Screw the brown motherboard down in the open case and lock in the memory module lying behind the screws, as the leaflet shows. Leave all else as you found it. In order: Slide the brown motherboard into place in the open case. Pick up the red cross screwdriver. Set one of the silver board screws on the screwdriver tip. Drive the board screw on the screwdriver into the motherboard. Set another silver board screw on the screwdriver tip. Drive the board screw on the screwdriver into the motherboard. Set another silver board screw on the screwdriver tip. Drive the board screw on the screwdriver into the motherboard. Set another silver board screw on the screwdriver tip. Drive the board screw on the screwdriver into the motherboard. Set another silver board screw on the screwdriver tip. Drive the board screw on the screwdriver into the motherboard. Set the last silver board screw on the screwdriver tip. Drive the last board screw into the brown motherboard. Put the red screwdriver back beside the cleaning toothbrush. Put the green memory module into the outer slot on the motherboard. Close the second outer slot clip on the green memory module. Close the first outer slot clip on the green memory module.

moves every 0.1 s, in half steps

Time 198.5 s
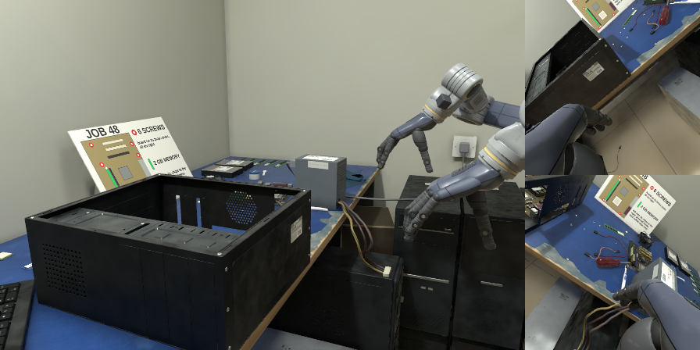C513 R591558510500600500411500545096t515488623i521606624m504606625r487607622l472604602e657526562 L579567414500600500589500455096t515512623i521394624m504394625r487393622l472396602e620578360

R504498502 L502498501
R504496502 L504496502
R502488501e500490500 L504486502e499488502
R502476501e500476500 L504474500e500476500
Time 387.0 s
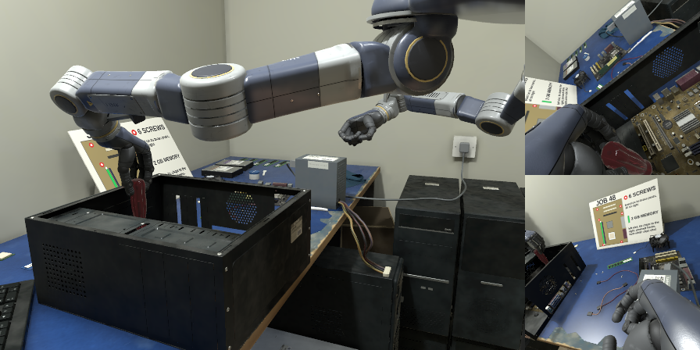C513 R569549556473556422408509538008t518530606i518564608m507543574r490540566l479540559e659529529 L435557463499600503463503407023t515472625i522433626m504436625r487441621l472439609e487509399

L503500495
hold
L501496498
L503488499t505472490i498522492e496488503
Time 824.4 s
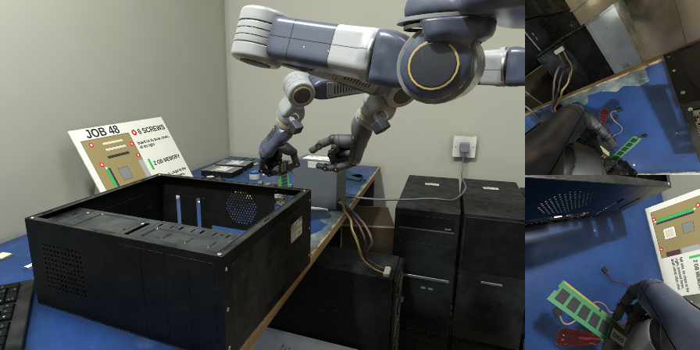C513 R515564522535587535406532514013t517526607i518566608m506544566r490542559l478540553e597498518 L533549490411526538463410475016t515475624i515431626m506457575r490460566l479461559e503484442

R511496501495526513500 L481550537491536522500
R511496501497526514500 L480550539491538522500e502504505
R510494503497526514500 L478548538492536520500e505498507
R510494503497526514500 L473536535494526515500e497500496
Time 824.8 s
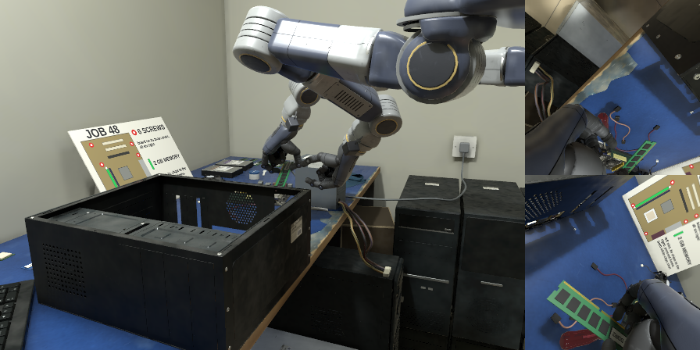C513 R516564522531592525408522532013t517526607i518566608m506544566r490542559l478540553e600498521 L528560500421515559474404490016t515475624i515431626m506457575r490460566l479461559e504486444

R511496501497524514500e511494510 L469522533497516510500e492502489
R512496502495524513500e511494510 L473512526e494500490
R511496501495524513500 L479506518
R508498502498516508500 L491502509
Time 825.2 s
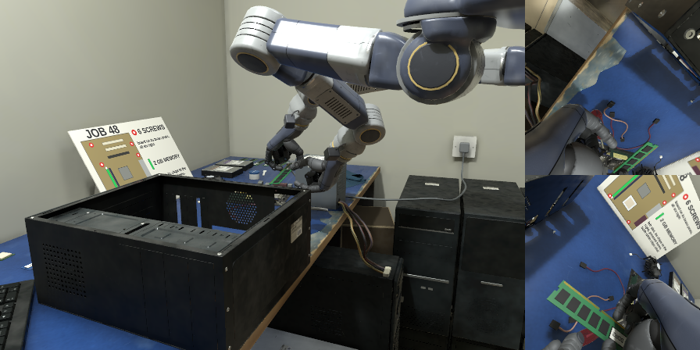C513 R518563523525595517413514548013t517526607i518566608m506544566r490542559l478540553e603497524 L522562505423513563476403492016t515475624i515431626m506457575r490460566l479461559e503486442

L499498502
hold
hold
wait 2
L504498500
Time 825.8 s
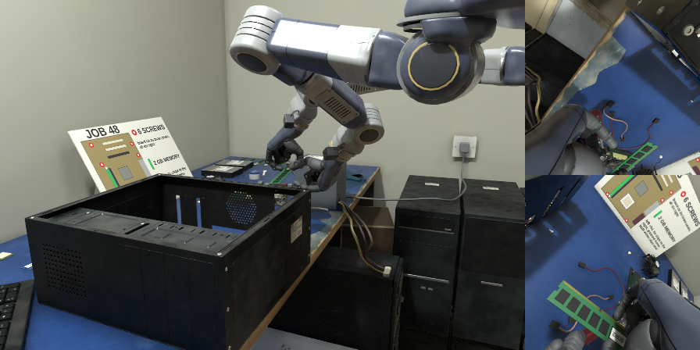C513 R518563523526595517414514549013t517526607i518566608m506544566r490542559l478540553e603497524 L522562506423514563476403492016t515475624i515431626m506457575r490460566l479461559e503486442

R504498500 L506500501
hold
hold
hold
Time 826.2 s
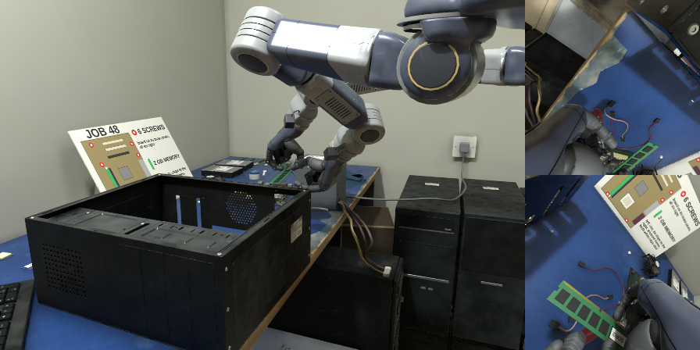C513 R518563523526595517414514549013t517526607i518566608m506544566r490542559l478540553e603497524 L522562506423514563476403492016t515475624i515431626m506457575r490460566l479461559e503486442

L491502509502500501500
L478506520504502505500
L475506521504502505500
L482504518505500503500
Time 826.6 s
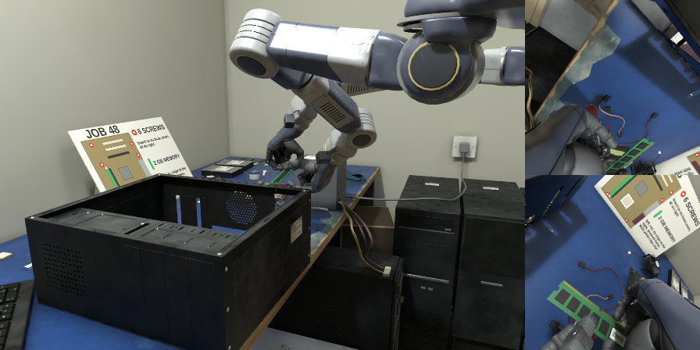C513 R518563523526595517414514549013t517526607i518566608m506544566r490542559l478540553e603497524 L518564510423510563478403489016t515475624i515431626m506457575r490460566l479461559e503487442

L490502511
L499500502
hold
hold
Lt500497500i500505500
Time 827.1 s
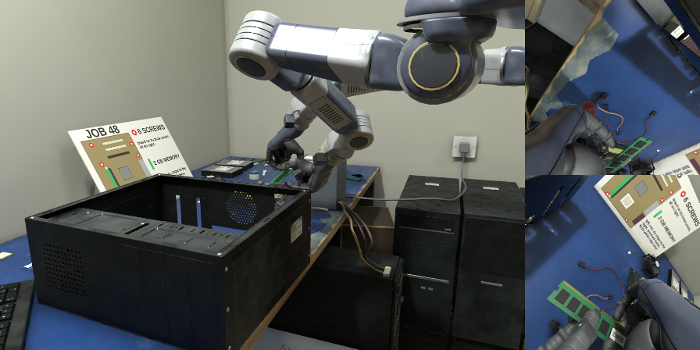C513 R518563523526595517414514549013t517526607i518566608m506544566r490542559l478540553e603497524 L517564511423509563479403488016t515475624i515431626m506457575r490460566l479461559e502488442

Lt500496500
Li500506500
Lt500496500i500506500
Lt500497500i501506500
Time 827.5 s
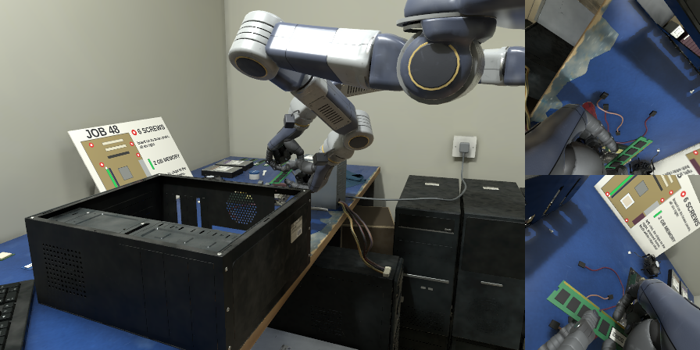C513 R518563523526595517414514549013t517526607i518566608m506544566r490542559l478540553e603497524 L517564511423509563479403488007t515470624i515439626m506457575r490460566l479461559e502488442

Lt500497500i501506500
Lt500497500i501506500
Lt499496500i500506500
Li500506499
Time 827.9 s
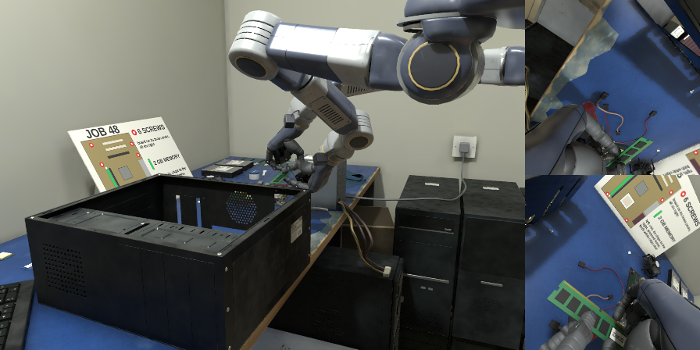C513 R518563523526595517414514549013t517526607i518566608m506544566r490542559l478540553e603497524 L517564511423509563479403488001t515467624i516445626m506457575r490460566l479461559e502488442

Lt500496500
Lt500496500i500502499
Lt500496500
Lt501500500
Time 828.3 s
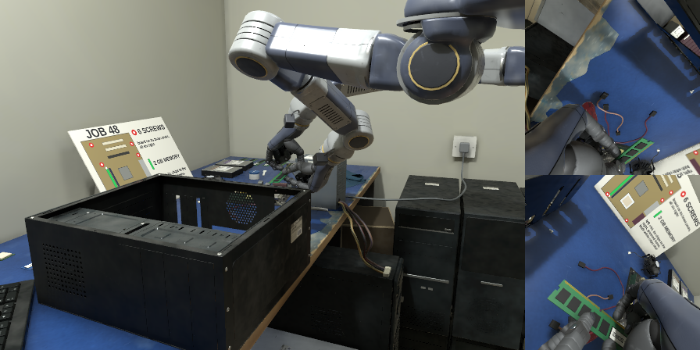C513 R518563523526595517414514549013t517526607i518566608m506544566r490542559l478540553e603497524 L517564511423509563478403488000t515463624i516446626m506457575r490460566l479461559e502488442

Lt502485494i503517493m500500498r500500498l500500499
Lt504470485i507532482m500500497r500500497l500500497
Lt505461477i509540473m500500497
Lm500500497r500500497
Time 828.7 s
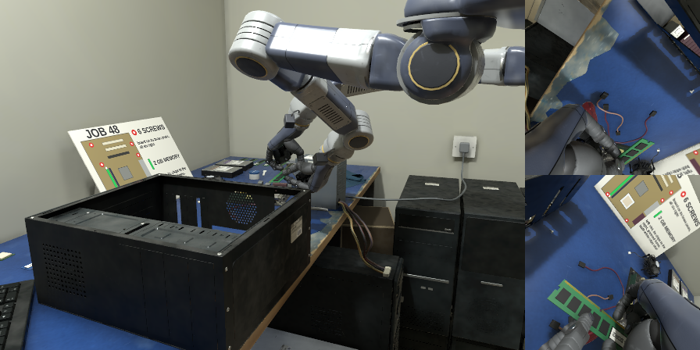C513 R518563523525595517414514549013t517526607i518566607m506544566r490542559l478540553e603497524 L517564511423509563478403488000t515461623i517449625m506456572r490460564l479461557e502488442

Lt506462477m500500497r500500497l501499498
Lt506463478i509539473m500500497l501499498
Li509539472m500500497r500500497l501499498
Lm500500497r500500497l500500498
Rt498502499i500496499
Rt499501500i500499500 Lm500500497r500499497l500500498
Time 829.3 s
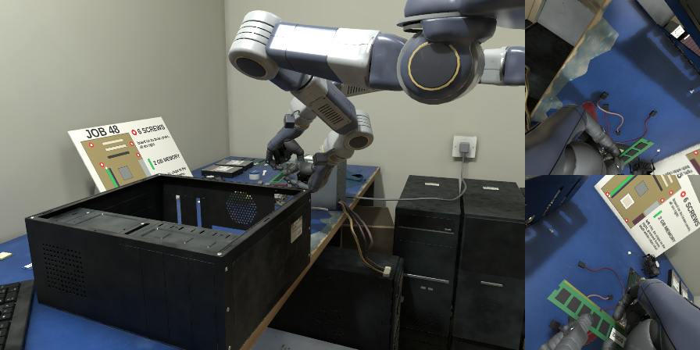C513 R518563523525595517414514549014t517526607i518566607m506544566r490542559l478540553e603497524 L517564511423509563478403488000t515460623i517449625m506456566r490460559l479460553e502488442

Rt500499500i500501500
Rt500498500i500502500
Rt500496501i500504500 Lm500499498r499499499l500499499
Rt499495501i499505500
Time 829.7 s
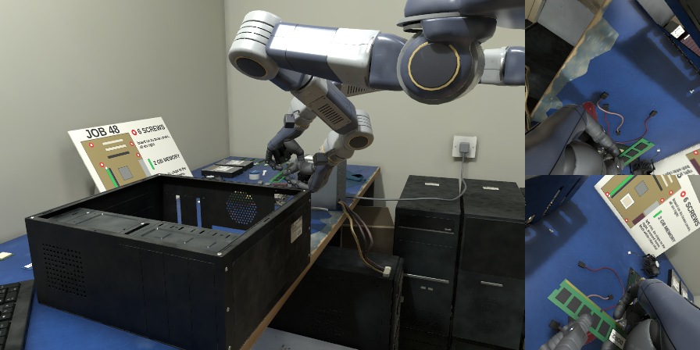C513 R518563523525595517414514549018t517524608i518569607m506544566r490542559l478540553e603497524 L517564511423509563478403488000t515460623i517449625m506456564r490459557l479459552e502488442

Rt498492500i499507500m500500504r500499503l501499502
Rt499495499m500500506r501498503l501498503 Lr500498499l500499499
Rm500500506r501498504l501498503
Rt500500499m500500504r500499503l501499502
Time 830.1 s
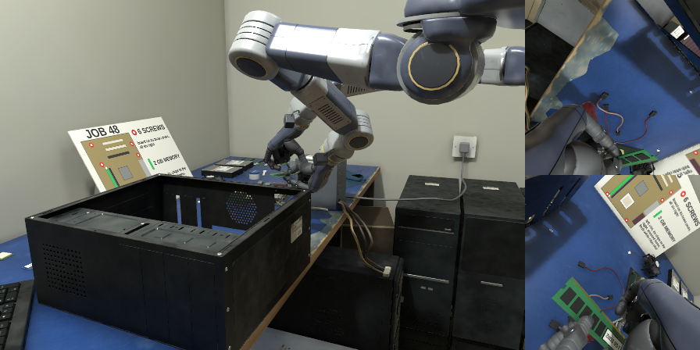C513 R518563523526595517414514549026t516518607i517575607m506544572r490540562l479539556e603497524 L517564511423509563478403488000t513459623i517449625m506455563r490457556l478458551e502488442

Rl500500502
Rr500500502
Rm500500501
Rr500500502l500500501 Lt512466480i509539472
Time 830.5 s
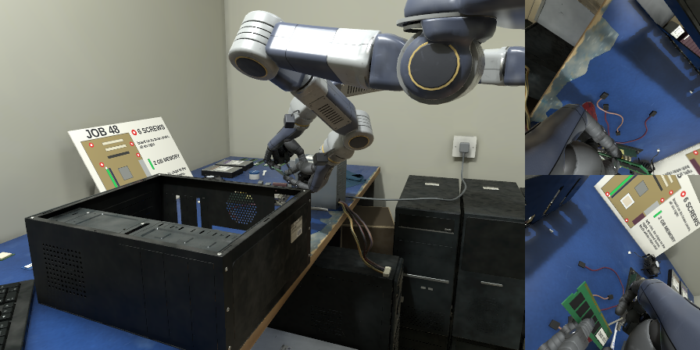C513 R518563523526595517414514549026t516518607i517575607m506544574r490539565l479538558e603497524 L517564511423509563478403488000t509458622i517449625m506455563r490457556l478458551e502488442

Rr500501501l500500501
R503496499r500501501 Lt514469483i508536476
R500482496l500501501 Lt513475488i506529483
R495466493 Lt513480492i505525487
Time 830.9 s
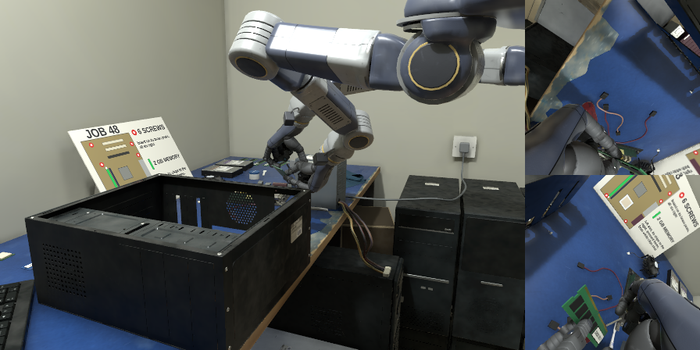C513 R518561522525595517414514549026t516518607i517575607m506544574r490540566l478539559e603496524 L517564511423509563479403488000t510459622i517449625m506455563r490457556l478458551e502488442

R491460491 Lt513483493i504521489
R493462492 Lt512484494i503519491
R495466493 Lt511485494i503517492
R496472495 Lt509485495i503516493
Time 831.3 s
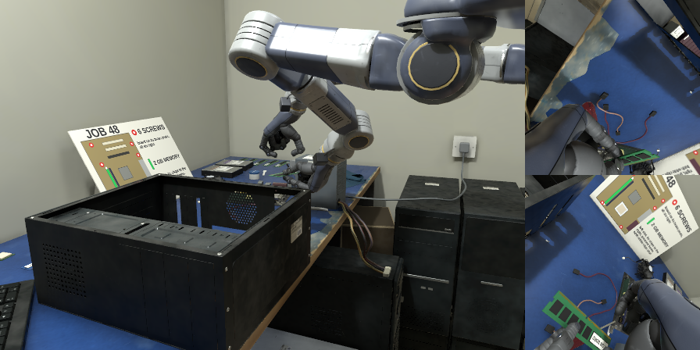C513 R516553521525595517414514549026t516518607i517575607m506544574r490540566l478539560e601493522 L517564511423509563479403488000t514461623i518449625m506455563r490457556l478458551e502488442

R497484496e497486494 Lt508486495i502515493
R502494496e499492497 Lt507486495i502514494
Lt506486495
Li503513494
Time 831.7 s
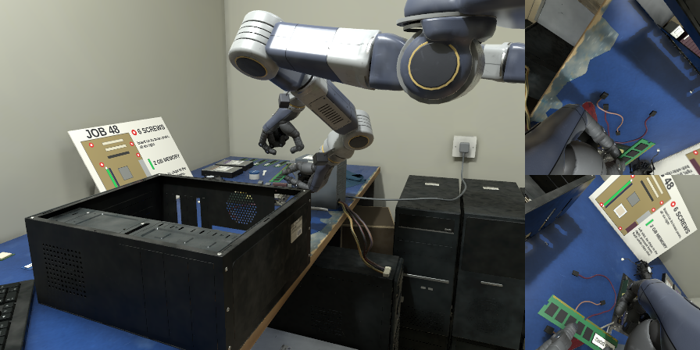C513 R515552521525595517414514549026t516518607i517575607m506544574r490540566l478539560e601491522 L517564511423509563478403488000t516462624i517449625m506455563r490457556l478458551e502488442

Lt505487496
hold
R505498503 L504496497500498500500i500515494
R511492522 L508490484505486498500t505488496
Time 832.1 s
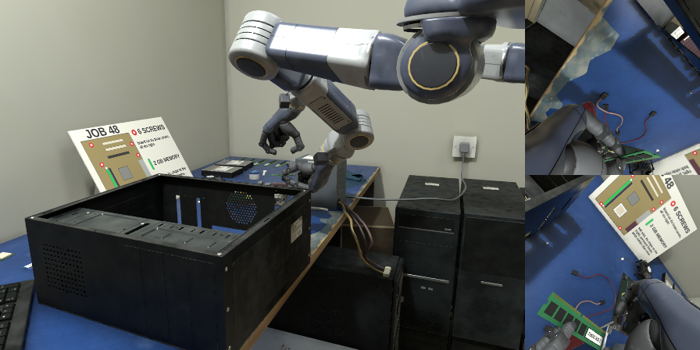C513 R516552521526595517414514549026t516518607i517575607m506544574r490540566l478539560e601491522 L517563510422509562479403487000t517461624i525450625m506455563r490457556l478458551e502488442

R520484544 L512480472511472497500i497515493
R537478562 L505472473515458492500i493514493
R552474574e554488539 L491464479519446490500e507510513
R566476577e565484543 L482462482522440489500t507487495i500513494e506508510
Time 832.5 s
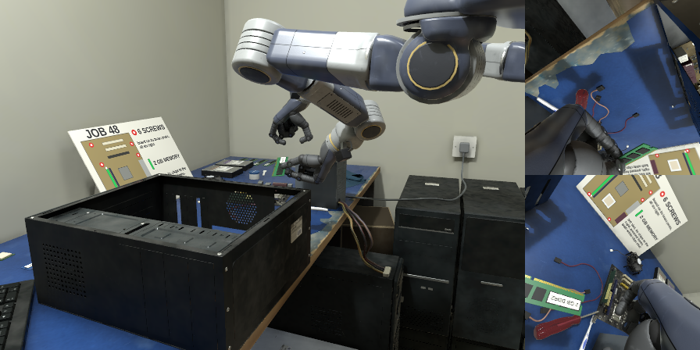C513 R522548534525595517414514549026t516518607i517575607m506544574r490540566l478539560e610490528 L516558504408509538479407471000t515463624i518450625m506455563r490457556l478458551e503490444

R576480576e575488542 L478462482522438489500i501512495e503512508
R578482572e577492538 L477462479522438489500e501512503
R576482571e576494531 L477462479522440489500e500508500
R574480570e573496524 L477462479523440490500e498506499
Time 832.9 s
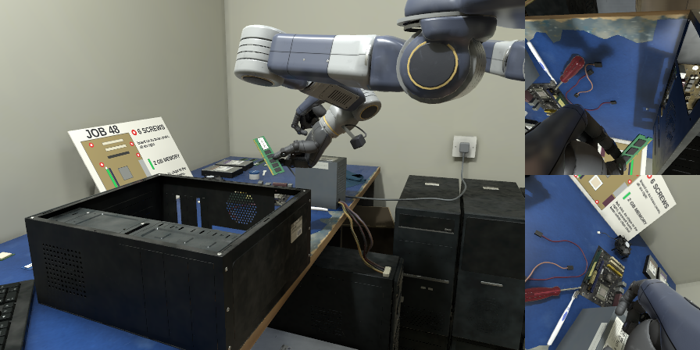C513 R541543553525595517414514549026t516518607i517575607m506544574r490540566l478539560e627487537 L510549498402517489492416446000t517462624i517449625m506455563r490457556l478458551e503492444

R571482566e569498520 L474464480524440492500e501500498
R563484557e556498513 L473474479524440497500e504478502
R550486546e545500508 L471480478526442502500e511456508
R538490536e531500505 L471482478529442506500t504487496i502512495e516444508
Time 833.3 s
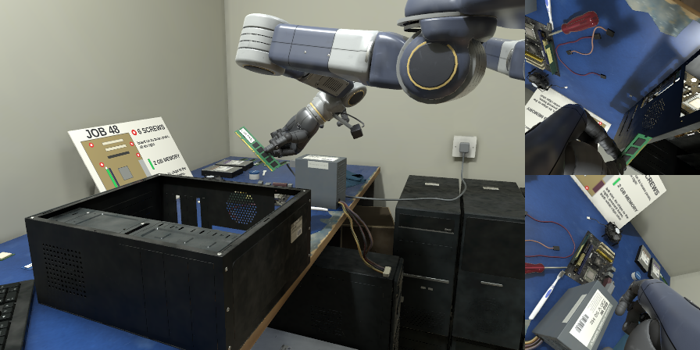C513 R553540565525595517414514549026t516518607i517575607m506544574r490540566l478539560e641486540 L504544492417524450519429433000t517462624i517449625m506455563r490457556l478458551e504487444

R528494524 L472482476529442506500e517442507
R515496510 L472482476529442504500e515448501
R504498500 L470484475529442504500e505470494
L468484474529442506500e497490489
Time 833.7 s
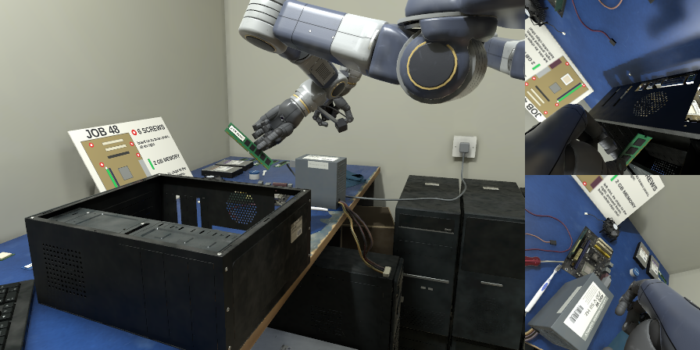C513 R556540568525595517414514549026t516518607i517575607m506544574r490540566l478539560e644486541 L498541486444536425552445435000t517462624i517449625m506455563r490457556l478458551e507477444

L467482472529442506500e498484487
L467484472528442510500e498484487
L469490473527442514500e495496488
L470494471524442515500e492504489
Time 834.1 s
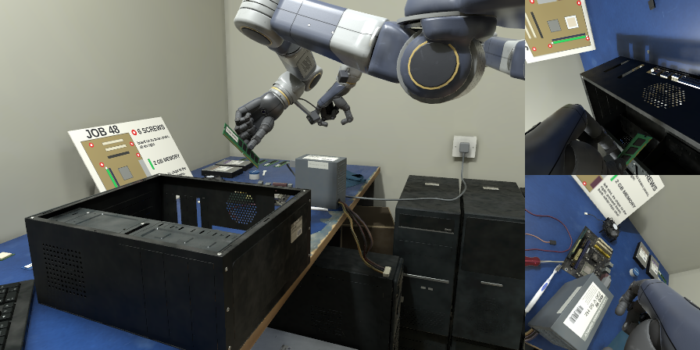C513 R556540568525595517414514549026t516518607i517575607m506544574r490540566l478539560e644486541 L492539480477550416582463456000t517462624i517449625m506455563r490457556l478458551e505474441

L471494469524444519500e499492493
L469496468524444519500e498490490
L469494468524442519500e492500485
L470494466524442519500e489506483
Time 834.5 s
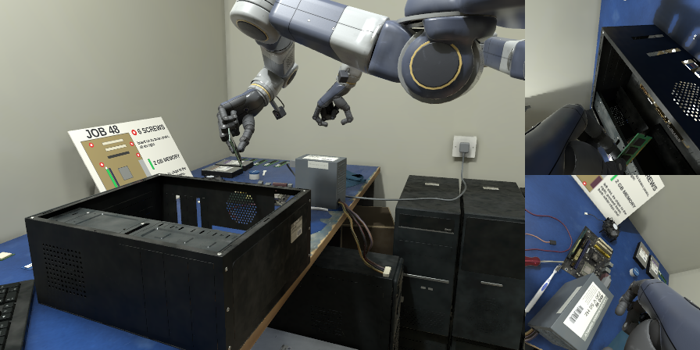C513 R556540568525595517414514549026t516518607i517575607m506544574r490540566l478539560e644486541 L486538473505563423598481492000t517462624i517449625m506455563r490457556l478458551e504473437

L472496467524444519500t503487495e487506477
L472498467521444520500e491502479
L473502466520442522500e491502482
L473508466518442523500e494502486
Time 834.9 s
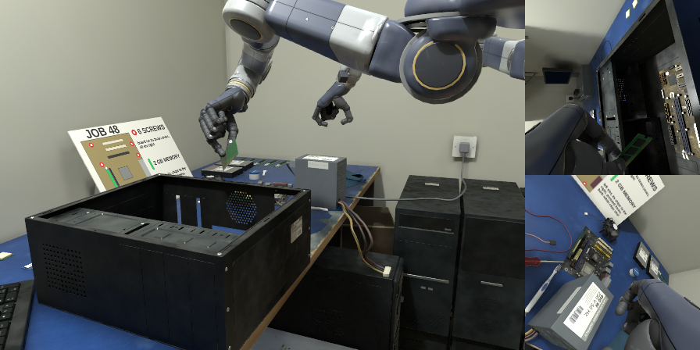C513 R556540568525595517414514549026t516518607i517575607m506544574r490540566l478539560e644486541 L480539467524578442594495533000t516462624i517449625m506455563r490457556l478458551e501473431

L473516466515442524500e492508489
L473518466512442524500e490516488
L474520464512442524500e490516486
L474520464512442524500e490514484
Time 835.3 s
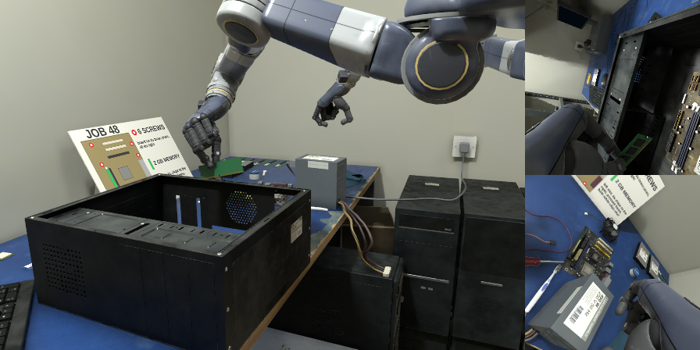C513 R556540568526595517414514549026t516518607i517575607m506544574r490540566l478539560e644486541 L474544460531588463570506571000t516462624i517449625m506455563r490457556l478458551e499475427

L474520464512442524500e488518480
L476530465512444524500e487524477
L477544466511448522500e486530479
L483568476507468513500e487544491
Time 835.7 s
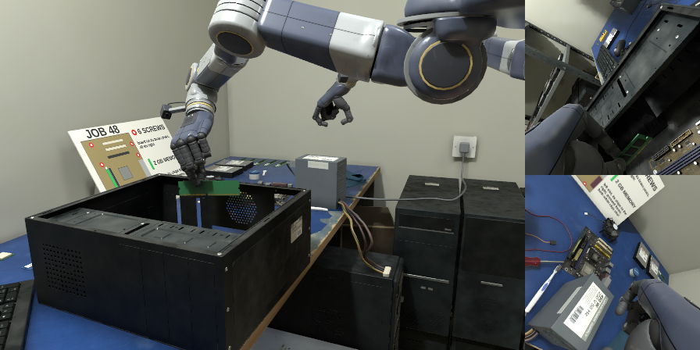C513 R556539567525595517414514549026t516518607i517575607m506544574r490540566l478539560e644486541 L468553453526595482535507593000t516462624i517449625m506455563r490457556l478458551e496479422

L488590485502490505500e489556508
L492598489e493562514
L495594493e497560514
L497582494t502488496i502513495e499560515
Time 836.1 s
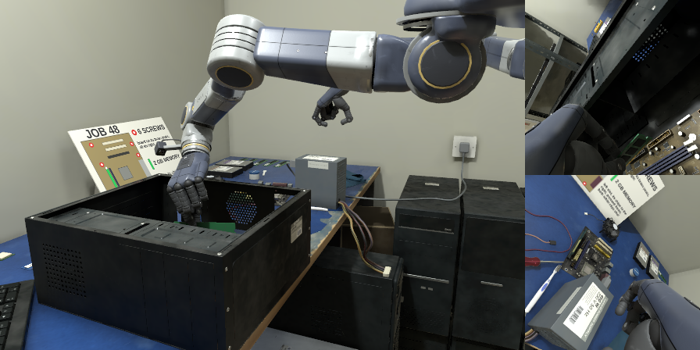C513 R556540568526595517414514549026t516518607i517575607m506544574r490540566l478539560e644486541 L466575451526595483534508594000t516462624i517449625m506455563r490457556l478458551e494492423

L500566496e501552512
L502548496
L502532496
L504516497
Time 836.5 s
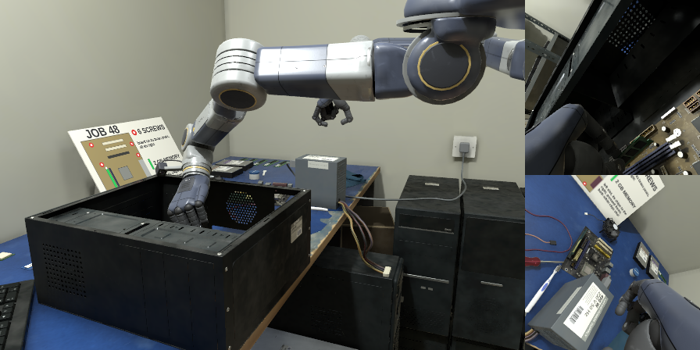C513 R556540567526595517414514549026t516518607i517575607m506544574r490540566l478539560e644486541 L466585451526595483534508594000t515462624i517449625m506455563r490457556l478458551e495500425

hold
hold
hold
hold
L501504498503508499500
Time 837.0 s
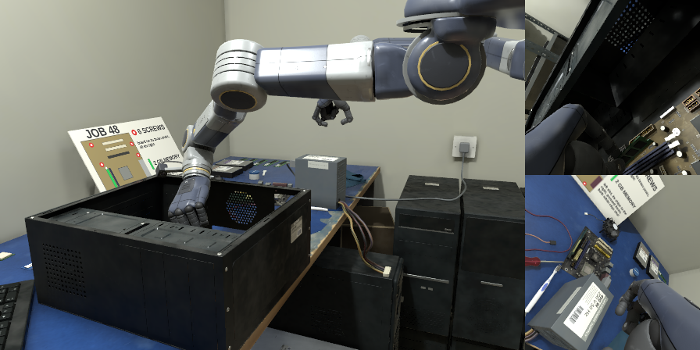C513 R556540568526595517414514549026t516518607i517575607m506544574r490540566l478539560e644486541 L466585451526595483535508593000t515462624i517449625m506455563r490457556l478458551e495501425

L499510497504516497500
L499514497504516497500
L501514498503514499500
L501508498501510498500
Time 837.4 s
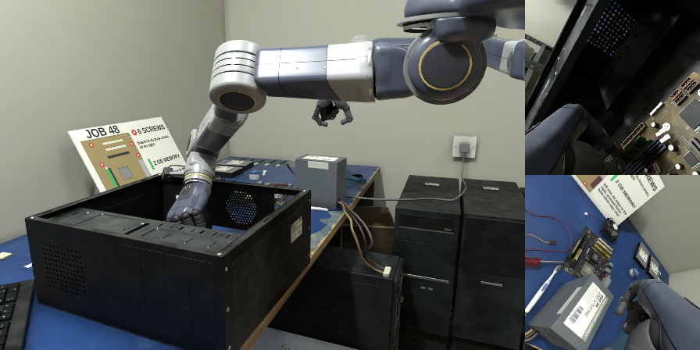C513 R556540567526595517414514549026t516518607i517575607m506544574r490540566l478539560e644486541 L465589451525595482545505589000t515462624i517449625m506455563r490457556l478458551e494501423

hold
hold
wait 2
L502500496
L502502496
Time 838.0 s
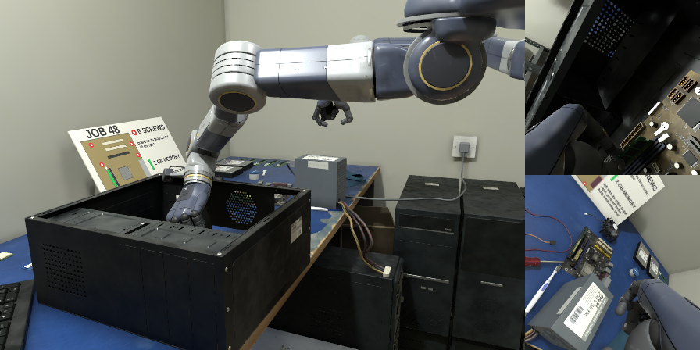C513 R556540568526595517414514549026t516518607i517575607m506544574r490540566l478539560e644486541 L465589450526595482546504589000t515462624i517449625m506455563r490457556l478458551e494501423

hold
L503502499
L503502499
hold
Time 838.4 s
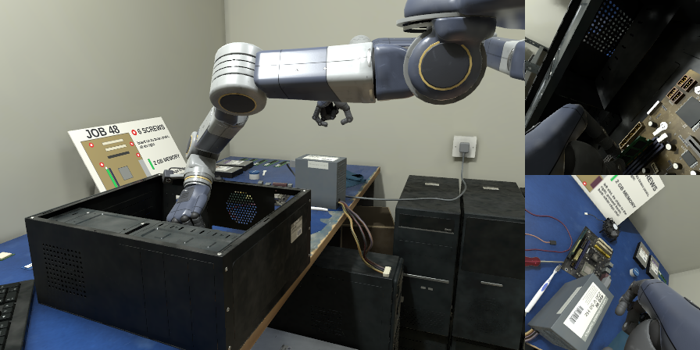C513 R556540568526595517414514549026t516518607i517575607m506544574r490540566l478539560e644486541 L465590450526595482546504589000t515462624i517449625m506455563r490457556l478458551e494502423

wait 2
L501500498
L500502500
L499500502502500501500
L497498501
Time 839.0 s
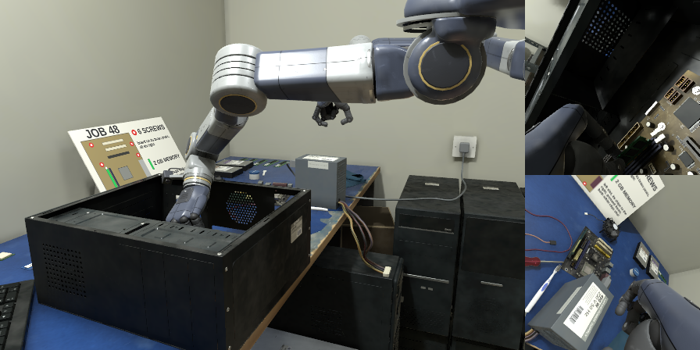C513 R556540568526595517414514549026t516518607i517575607m506544574r490540566l478539560e644486541 L464590451525595483546504589000t515462624i517449625m506455563r490457556l478458551e494502423

L498498499
L500500500501500503500
hold
L503498499501500503500
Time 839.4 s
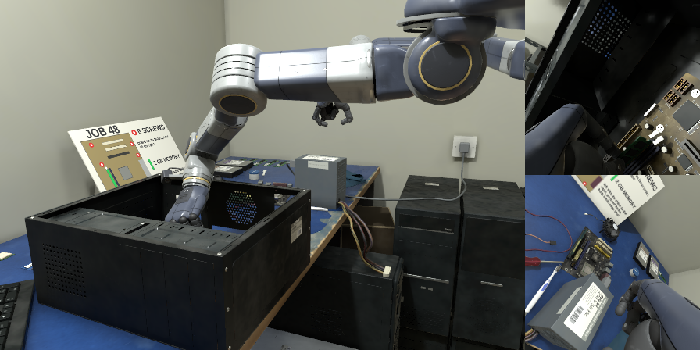C513 R556540568526595517414514549026t516518607i517575607m506544574r490540566l478539560e644486541 L464590451524595483546504589000t515462624i517449625m506455563r490457556l478458551e494502423

L504498497
L504500497501500503500
L504500497503500504500
hold
